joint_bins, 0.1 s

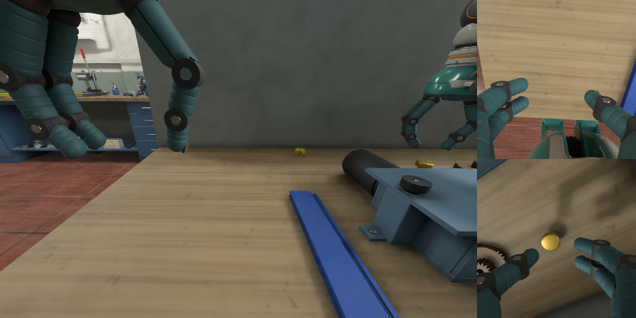R joints 75 66 -52 63 -96 94 128, 563 -430 938, 0 1 -100, 43 90 0, 39, tips 0 -29 146, 12 27 146, -12 28 147. L joints 90 52 -56 125 -82 100 3, 342 94 1015, 0 -1 -100, 0 -100 1, 63, tips 0 41 145, 12 -39 146, -12 -39 146. Torso joints 470. Base. Head 0 24. Camera 200 0 1055, 91 0 -41, 0 -100 0

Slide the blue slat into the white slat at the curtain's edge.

125 127 128 126 127 125 126 80 128 128 128 128 128 128 128 128 128 128 128 128 128 128 128 128 128 128 128 128 128 128 128 128 128 128 128 128 128 128 128 128
